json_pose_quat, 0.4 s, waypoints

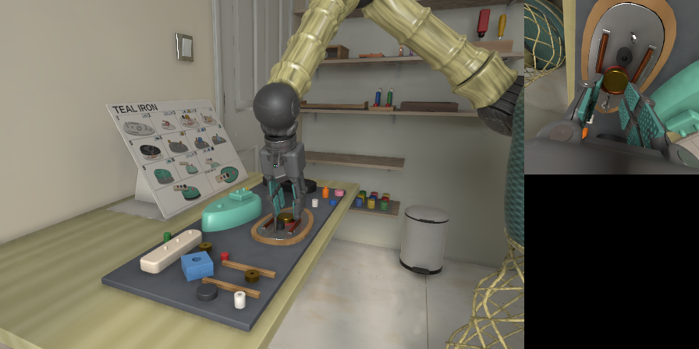R 693 -100 55, -17 -26 -95, 85 -52 0, 37. Camera 830 582 306, -11 -96 -25, -99 12 0
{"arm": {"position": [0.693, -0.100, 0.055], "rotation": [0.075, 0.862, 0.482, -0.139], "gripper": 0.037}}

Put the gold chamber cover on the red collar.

{"arm": {"gripper": 0.048}}
